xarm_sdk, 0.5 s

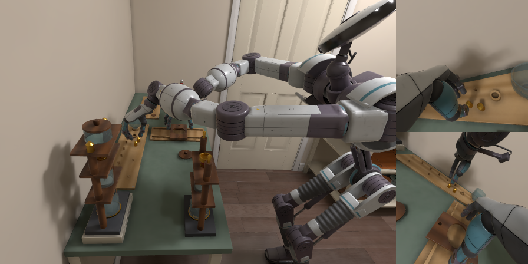R 719 -340 52, 0 -1 -100, 100 0 0, 108, tips 21 -7 153, 34 122 155, 9 122 154. L 940 -204 65, 0 0 -100, -91 -41 0, 28, tips 22 -34 153, 34 -82 154, 9 -82 155. Base. Camera 745 845 679, -10 -87 -49, -99 7 8
right.set_servo_cartesian([719.3, -340.2, 51.5, -179.9, 0.5, 89.8])
right.set_gripper_position(774)
right.move_thumb(20.9, -6.8, 153.4)
right.move_index(34.1, 122.0, 155.1)
right.move_middle(8.9, 122.1, 154.5)
left.set_servo_cartesian([939.8, -204.5, 64.6, -179.8, 0.2, -65.7])
left.set_gripper_position(200)
left.move_thumb(21.5, -33.8, 153.0)
left.move_index(33.8, -82.4, 154.1)
left.move_middle(8.8, -82.2, 154.5)
base.move(0.0, 0.0, 0.0)

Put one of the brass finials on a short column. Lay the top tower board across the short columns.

right.set_servo_cartesian([719.2, -339.9, 51.9, -180.0, 0.6, 90.0])
right.set_gripper_position(772)
right.move_thumb(21.0, -6.8, 153.4)
right.move_index(34.1, 121.9, 155.1)
right.move_middle(8.9, 122.5, 154.4)
left.set_servo_cartesian([939.9, -205.4, 61.8, -179.9, 0.3, -65.2])
left.move_thumb(20.8, -33.1, 153.0)
left.move_index(33.8, -82.0, 154.0)
left.move_middle(8.8, -82.8, 154.6)
base.move(0.1, 0.1, 0.0)
